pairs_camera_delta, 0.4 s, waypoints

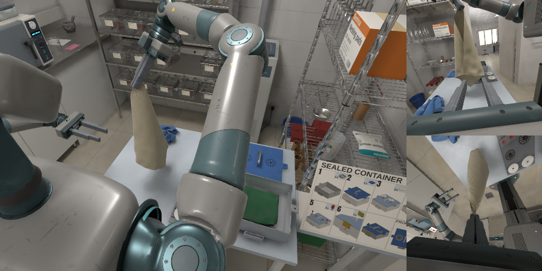R -232 -176 789, -51 82 27, 59 56 -59, 2. L -444 -4 995, 95 30 -6, -25 65 -72, 45. Base. Camera 912, 2 -74 -68

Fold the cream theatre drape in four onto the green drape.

R: position x=-1 y=+0 z=-1 rotation rx=-0.5 ry=+0.4 rz=+0.6 grip=+1 | L: position x=+0 y=+0 z=+0 rotation rx=+0.1 ry=-0.4 rz=+0.2 | base forward=+0 left=+0 turn_left=+0.0
